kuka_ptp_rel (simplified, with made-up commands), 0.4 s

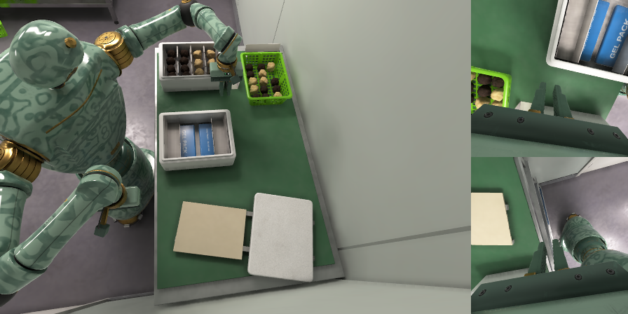R joints 122 51 -82 122 -115 127 88, 427 -206 158, 0 0 -100, -87 -50 -1, 14. L joints 116 63 -82 104 146 -124 27, 508 316 149, 6 -11 -99, -87 -49 0, 15. Torso joints 204. Base. Camera 720 -266 921, -8 41 -91, 92 38 9

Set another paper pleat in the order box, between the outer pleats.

L: PTP_REL {A1 1.08, A2 10.85, A3 -0.24, A4 -2.69, A5 3.25, A6 -9.20, A7 -7.91}
